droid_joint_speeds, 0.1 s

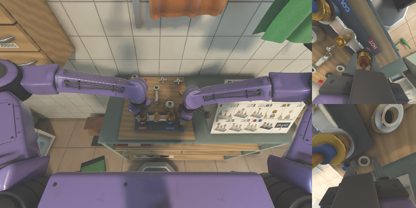R joints 115 40 46 122 -68 -67 21, 402 -155 35, 0 0 -100, 94 -33 0, 48. L joints 110 32 64 119 -59 -81 -34, 394 73 91, -1 0 -100, -67 75 0, 40. Torso joints 686. Base. Head 0 57. Camera 120 0 629, 54 0 -84, 0 -100 0

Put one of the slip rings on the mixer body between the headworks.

[0.01, -0.01, -0.01, 0.00, 0.00, 0.01, -0.01, 0.49, -0.05, 0.02, 0.05, -0.01, -0.01, -0.06, -0.53, 0.63, 0.000, 0.000, 0.000, 0.00, 0.00, 0.00]
